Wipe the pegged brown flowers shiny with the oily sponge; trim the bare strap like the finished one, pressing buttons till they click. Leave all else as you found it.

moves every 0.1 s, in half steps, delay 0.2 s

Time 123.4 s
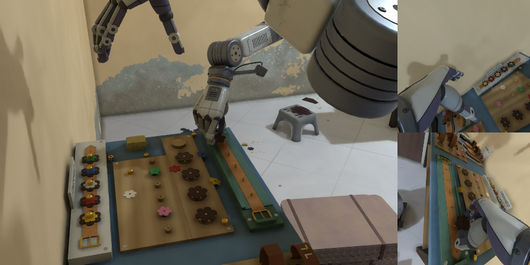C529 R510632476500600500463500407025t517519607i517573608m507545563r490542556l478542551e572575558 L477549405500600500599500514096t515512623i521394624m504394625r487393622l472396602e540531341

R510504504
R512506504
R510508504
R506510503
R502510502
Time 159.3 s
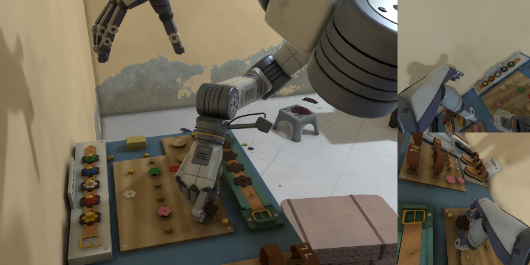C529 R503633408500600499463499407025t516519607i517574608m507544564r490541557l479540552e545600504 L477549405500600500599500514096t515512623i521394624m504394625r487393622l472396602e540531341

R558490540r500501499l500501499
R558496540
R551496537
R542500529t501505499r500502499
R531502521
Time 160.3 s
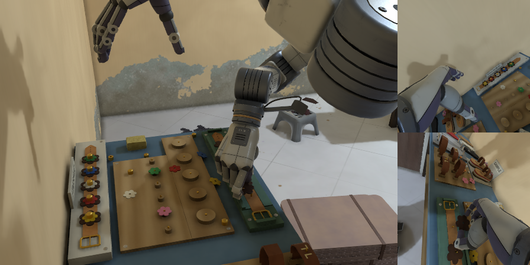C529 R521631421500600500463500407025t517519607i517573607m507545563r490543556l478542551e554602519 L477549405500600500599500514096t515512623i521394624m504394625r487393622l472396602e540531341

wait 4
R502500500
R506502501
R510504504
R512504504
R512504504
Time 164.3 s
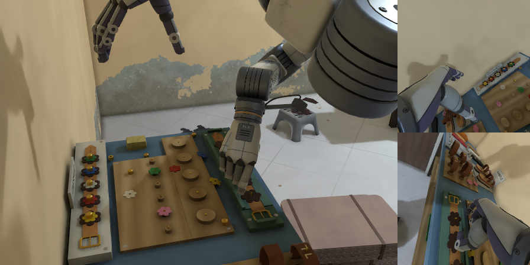C529 R521631427489599498479495402029t516517607i516577607m507544570r490541562l479539556e556598528 L477549405500600500599500514096t515512623i521394624m504394625r487393622l472396602e540531341

R457504541502462525500r500500502
R466510533503470521500r500500502l500500501
R476514522503478517500l500501501
R486514512502484511500r500500502
R493512505503490507500
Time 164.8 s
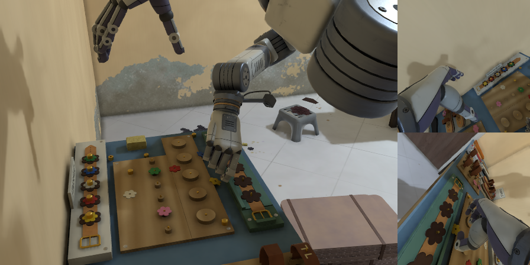C529 R509632438469595492515497401029t516517607i516577607m507544574r490541564l479538558e554588538 L477549405500600500599500514096t515512623i521394624m504394625r487393622l472396602e540531341

R500510502
hold
R500504500
hold
hold
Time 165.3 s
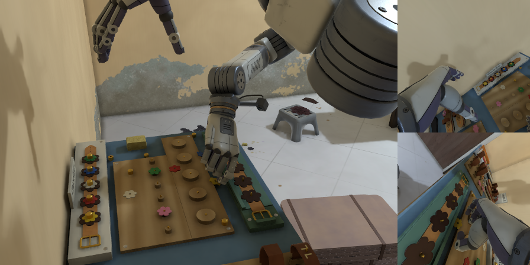C529 R507635439464593491523499403029t516517607i516577607m507544574r490541566l478539559e554587538 L477549405500600500599500514096t515512623i521394624m504394625r487393622l472396602e540531341

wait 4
Rt501506499i500495500
R500504500
R500510498498500500500i500495500
R500512498t500500499i500499500
R500512500t499499500i500498500
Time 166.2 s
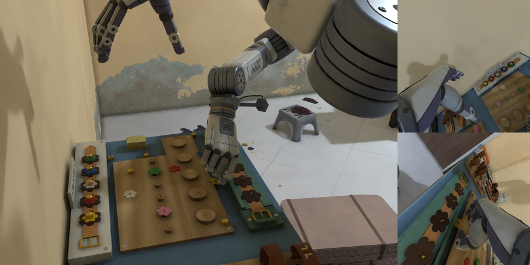C529 R507635439464593491523499403023t517520607i516574607m507544574r490541566l478539559e554588538 L477549405500600500599500514096t515512623i521394624m504394625r487393622l472396602e540531341

R500512500t499498500
R500512500i500499500
R500510500t500501500i500498500
R500508500t501502500i500500501
R500508500i500498500
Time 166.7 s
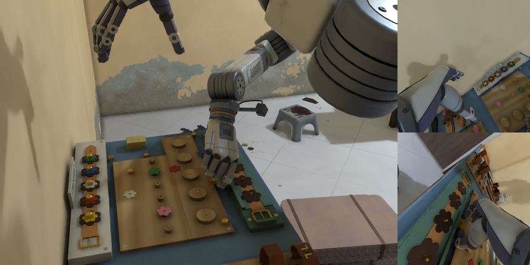C529 R507639439464593490523499403022t516520606i517571607m507544574r490541566l478539559e555589538 L477549405500600500599500514096t515512623i521394624m504394625r487393622l472396602e540531341

R500506500i500501500
hold
hold
hold
Rt500505500i500495500
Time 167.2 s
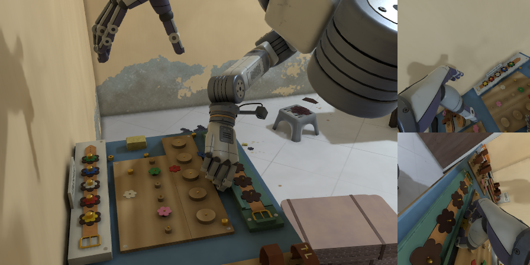C529 R507640439464593490523499403020t517523606i517571608m507544574r490541566l478539559e555589537 L477549405500600500599500514096t515512623i521394624m504394625r487393622l472396602e540531341

hold
hold
Ri500495500
Rt500501500i500495500
Rt501502500i501495500
Rt500499499i500499499
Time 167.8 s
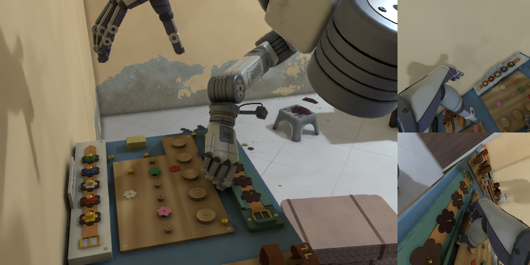C529 R507640439464593490523499403012t517527606i517566608m507544574r490541566l478539559e555589537 L477549405500600500599500514096t515512623i521394624m504394625r487393622l472396602e540531341

Rt500502499i501497498m500500498r500500498l501500498
Rt500503498m500500497r500500497
Rt500505498i501495498l501500497
Rt500503499i500496499m500500497r500500497
Rm500500497r500500497l500500498
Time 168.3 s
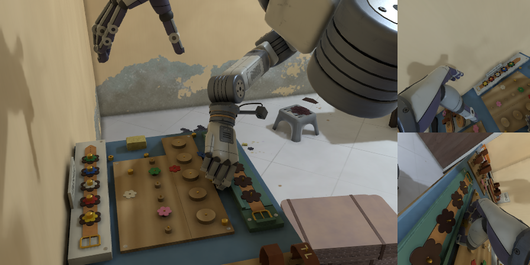C529 R507640439464593490523499403011t517527606i518564608m507544572r490541565l479539558e555589537 L477549405500600500599500514096t515512623i521394624m504394625r487393622l472396602e540531341

Rm500500497l500500498
Rt500501499i501496499m500500497r500500497l500500498
R498498500r500501498l500501498
R500492500l500501499
R500484498500502498500l500501500
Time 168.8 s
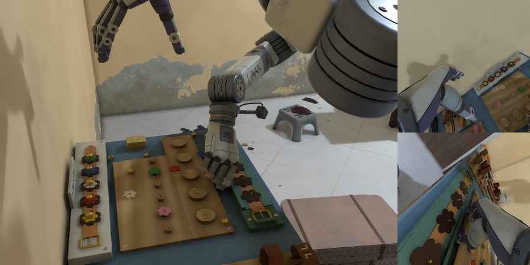C529 R507640439464593490523498403011t518528607i518564608m507544567r490541560l479539554e555589538 L477549405500600500599500514096t515512623i521394624m504394625r487393622l472396602e540531341

R503480496499506496500
R508478489498516489500m500500501r499500501l500500501
R515480482496524485500
R525482470495532479500
R531486462496540477500
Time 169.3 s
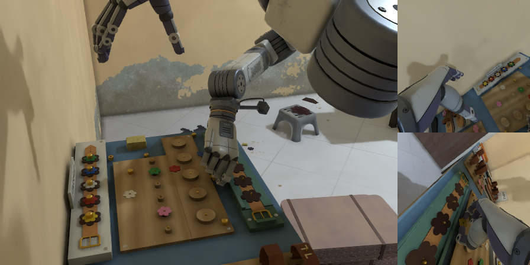C529 R508636438468594492515497401011t518528606i518564609m507544567r490541560l478540554e555589537 L477549405500600500599500514096t515512623i521394624m504394625r487393622l472396602e540531341

R537490458496546473500
R540492456499548471500
R537492458500546474500
R533494463502540478500
R525496472503532484500
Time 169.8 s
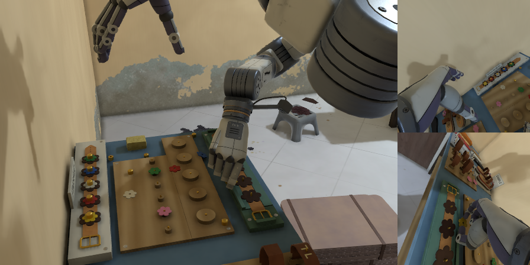C529 R517633428488599497478494403011t518528606i518564609m507544567r490541560l478540555e556598527 L477549405500600500599500514096t515512623i521394624m504394625r487393622l472396602e540531341

R518498477502524488500
R513500484501516492500
R510504489501510494500
hold
R502504498
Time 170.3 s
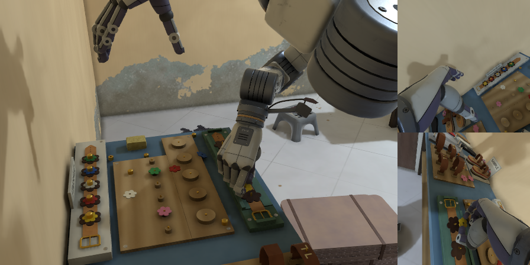C529 R522632422499600500457499410011t518528606i518564609m507544567r490541560l478540555e557603521 L477549405500600500599500514096t515512623i521394624m504394625r487393622l472396602e540531341

hold
hold
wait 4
R506502503
R510504504
R512506504
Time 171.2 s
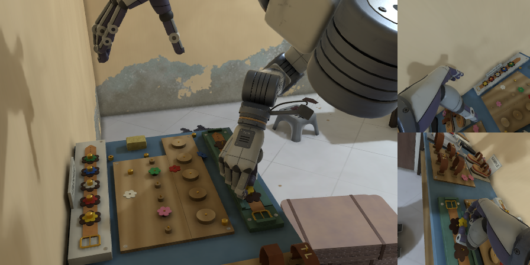C529 R523633422500600500455500411011t518528606i518564609m507544567r490541560l478540555e558604520 L477549405500600500599500514096t515512623i521394624m504394625r487393622l472396602e540531341

R508506503
R506506501
R504506501
R502506500
R500506500
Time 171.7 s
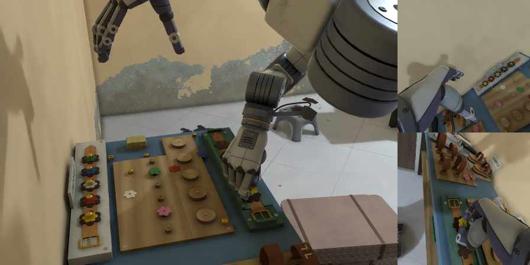C529 R525634422500600500455500411011t518528606i518564609m507544567r490541560l478540555e559604521 L477549405500600500599500514096t515512623i521394624m504394625r487393622l472396602e540531341

R500506500
R500506500
R500508500
R500508500
R500506500
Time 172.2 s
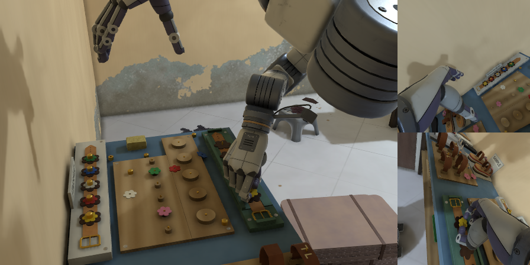C529 R525636422500600500455500411011t518528606i518564609m507544567r490541560l478540555e560605521 L477549405500600500599500514096t515512623i521394624m504394625r487393622l472396602e540531341

R500504500
hold
hold
hold
Rt499501500i501495498
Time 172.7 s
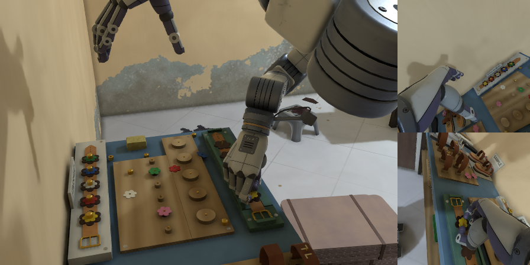C529 R525637422500600500455500411011t518528606i518564608m507544567r490541560l478540555e560605521 L477549405500600500599500514096t515512623i521394624m504394625r487393622l472396602e540531341

Ri501495497m500500499r500500499l501500499
Rt499502499
Rt500501499i500498499
Rt500500499i500500501m500500501r500500501l500500501
Rt500497500i500503501m500500501r500500501
Rt500495500i500505500
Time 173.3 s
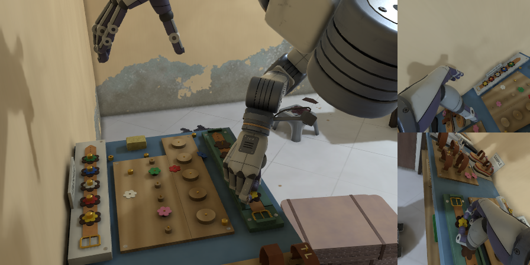C529 R525637422500600500455500411011t518528607i518564608m507544567r490541560l479540554e560605521 L477549405500600500599500514096t515512623i521394624m504394625r487393622l472396602e540531341

Rt499493500i499508500m500500502r500500502l500500501
Rt499497500i498508500m500499504r500499503l500500502
Ri498507500m500499505
Rm500500504r500499503
R500494500i499503500m499500503r500500502l500500502
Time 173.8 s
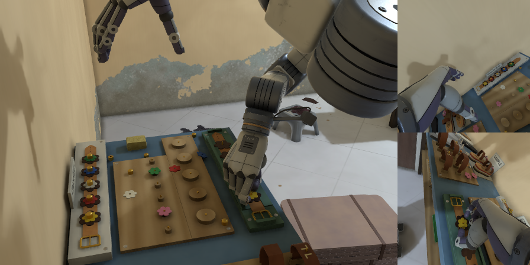C529 R525637422500600500455500411020t517522607i517571608m507543570r490541563l478540556e560605521 L477549405500600500599500514096t515512623i521394624m504394625r487393622l472396602e540531341

R500486500i500499500r500500502
R489478506500494500500i500498500
R475474516500486500500i500497500r500500501
R454480531500478500500l501499501
R436490542500470500500
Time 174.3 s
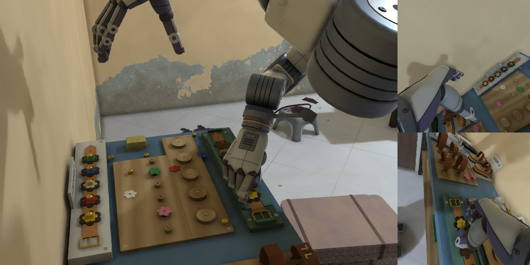C529 R525634423500600500456500410021t517523607i516573608m506543574r490540565l478540558e559604522 L477549405500600500599500514096t515512623i521394624m504394625r487393622l472396602e540531341

R420500554500464498500i500499500
R411502560500460498500
R406502564500458500500
R404502565500456500500
R411502560498458500500
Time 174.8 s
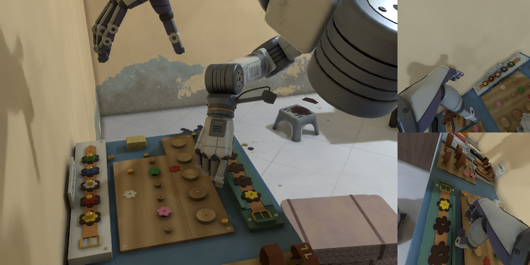C529 R506632436501600501485501401019t517523607i517571608m506543574r490540566l479539559e549591529 L477549405500600500599500514096t515512623i521394624m504394625r487393622l472396602e540531341

R422502552498464500500
R439504540500470500500
R454506531500478502500
R468508521500484502500
R481510515502490500500
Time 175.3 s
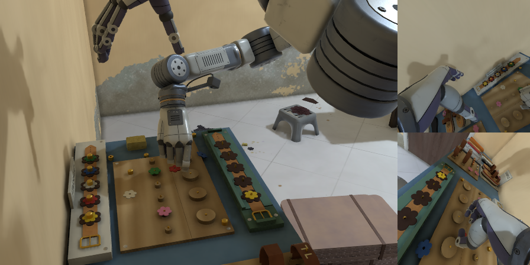C529 R488633448501600500515500401019t517523607i517571608m506543574r490540566l479539559e542586525 L477549405500600500599500514096t515512623i521394624m504394625r487393622l472396602e540531341

R491508507
R498506502
R500504500
hold
hold
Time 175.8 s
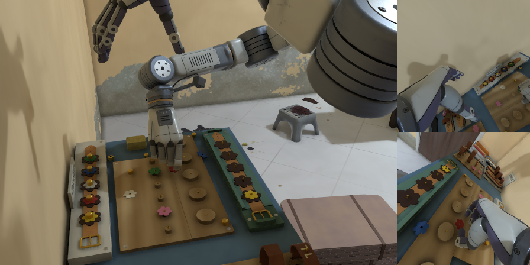C529 R483635452501600500523500403019t517523607i517571608m506543574r490540566l479539559e539585522 L477549405500600500599500514096t515512623i521394624m504394625r487393622l472396602e540531341

R500502500
R500504500
R500508500498500502500
R500510500
R500512500
R498510500
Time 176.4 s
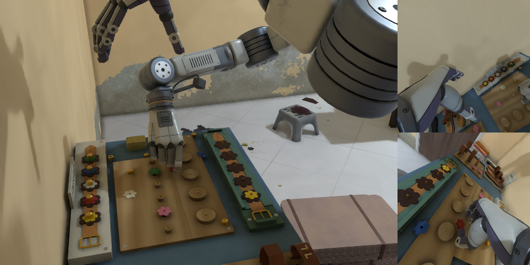C529 R483636452500600500523500403019t517523607i517571608m506543574r490540566l479539559e540586522 L477549405500600500599500514096t515512623i521394624m504394625r487393622l472396602e540531341

R498510500
R500508500
R500508500
R500506500
R500506500
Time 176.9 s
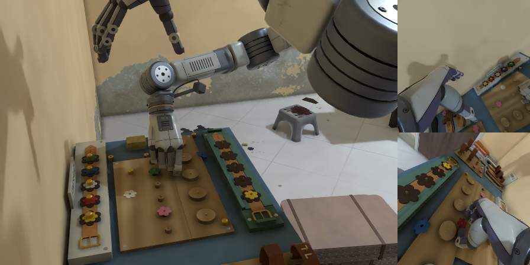C529 R483638452500600499523500403019t517523607i517571608m506543574r490540566l479539559e540586521 L477549405500600500599500514096t515512623i521394624m504394625r487393622l472396602e540531341

hold
R500500500
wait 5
Rt500502500i500498501
Rt501505499i501495500
Rt501505500
Ri501495500
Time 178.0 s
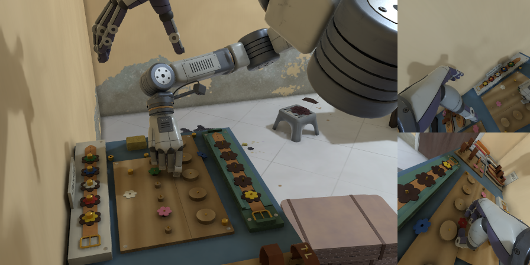C529 R483639452500600499523500403017t517524607i517569608m506543574r490540566l479539559e540587521 L477549405500600500599500514096t515512623i521394624m504394625r487393622l472396602e540531341

Ri500495500
Rt500498499i500499499
Rt499501498i500497498m501500498r500500498l500500499
Rt500503498i501497498m501500497r500500497l501500497
hold
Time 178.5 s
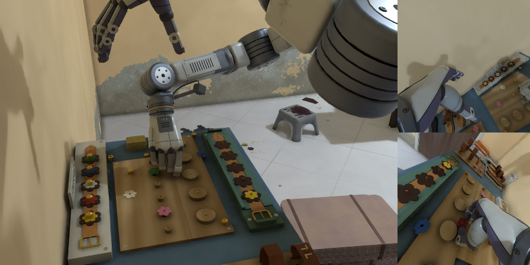C529 R483639452500600500523500403014t517526606i518565607m506543574r490540566l479539559e540587521 L477549405500600500599500514096t515512623i521394624m504394625r487393622l472396602e540531341

Rt501504499i501495499m500500497r500500497
Rm500500497r500500497l501500498
Rt500504498m500500497l500500498
Rm500500497r500500497l500500498
Rm500500497l500500498
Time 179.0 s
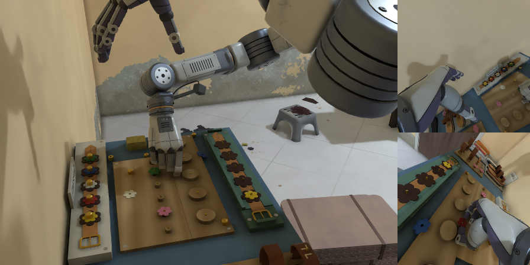C529 R483639452500600499523500403013t518527607i518566608m507543569r490540561l479540555e540587521 L477549405500600500599500514096t515512623i521394624m504394625r487393622l472396602e540531341

R500500500m500500497r500501497l500501498
R500494500
R502488498m500501498r500501498l500501498
R507478497500504500500
R515474494500510500500
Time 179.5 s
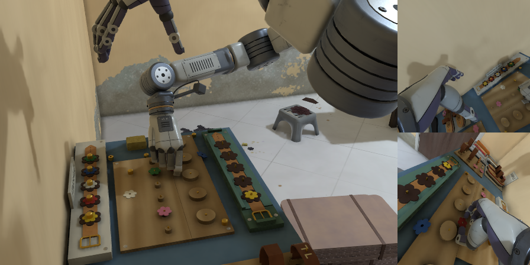C529 R483638452500600500523500403013t518527606i518566608m507543565r490541558l479540553e540587521 L477549405500600500599500514096t515512623i521394624m504394625r487393622l472396602e540531341

R531478487500520500500i501494497m500501498r500501499l500501499
R550484478500528500500
R568490471500536500500
R583492467500544500500r499501499
R591494462500548498500
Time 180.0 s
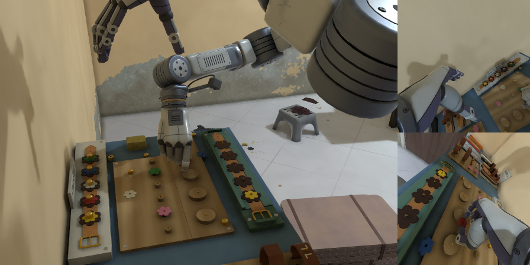C529 R491633448500600500507500400013t518527606i518566608m507545563r490541557l478542551e544587527 L477549405500600500599500514096t515512623i521394624m504394625r487393622l472396602e540531341

R591494462500548498500
R583494463500544498500
R570496469500538500500
R553498476498528500500
R539500484498520500500
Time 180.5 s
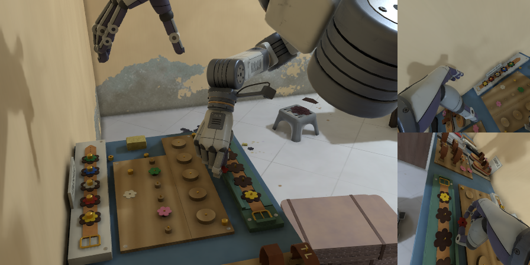C529 R514632438500600501466501406013t518527606i518566608m507545562r490542556l478542551e556593534 L477549405500600500599500514096t515512623i521394624m504394625r487393622l472396602e540531341

R524502490500514500500
R515504492
R507506497
hold
hold
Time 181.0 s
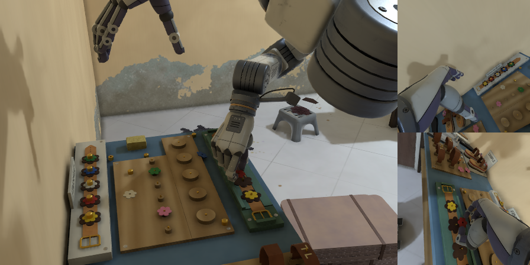C529 R520632436500600500456500410013t518527606i518566608m507545562r490542556l478542551e559596533 L477549405500600500599500514096t515512623i521394624m504394625r487393622l472396602e540531341

hold
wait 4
R504502501t499503499r500501500
R508504501
R512506502
R510506504
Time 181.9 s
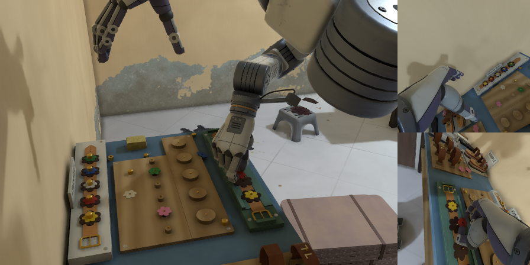C529 R520633436500600500456500410014t517527607i518566608m507545562r490542556l478542551e559596533 L477549405500600500599500514096t515512623i521394624m504394625r487393622l472396602e540531341

R506506503
R504506501
R502508500
R500508500
R500506500
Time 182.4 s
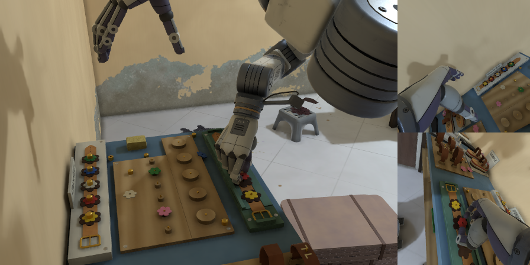C529 R522634436500600500456500410014t517527607i518566608m507545562r490543556l478542551e561597534 L477549405500600500599500514096t515512623i521394624m504394625r487393622l472396602e540531341

R500506500500502500500
R500506500
R500508500
R500506500
R500506500
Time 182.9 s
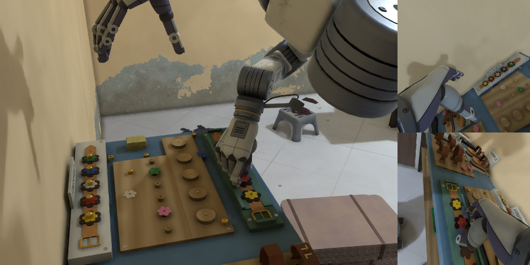C529 R522636436500600500455500411014t517527607i518566608m507545562r490543556l478542551e562598534 L477549405500600500599500514096t515512623i521394624m504394625r487393622l472396602e540531341

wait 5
Ri501495498
Rt500501499i500498499
Rt500499500i500501500
Rt500497500i500503500
Rt499495501i499505500
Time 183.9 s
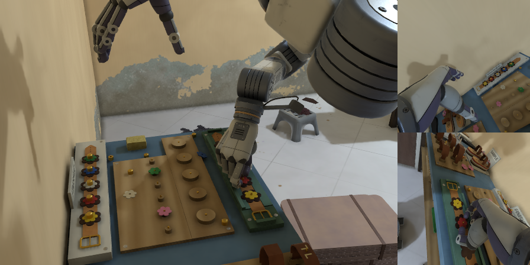C529 R522637436500600500455500411014t517527607i518566608m507545562r490543556l478542551e562598534 L477549405500600500599500514096t515512623i521394624m504394625r487393622l472396602e540531341

Rt499497500m500499504r500498502l500499501
Rm500499506r500499504l501498505
Rt500500499
R500498500m500499505r500500502
R500492500r500500502
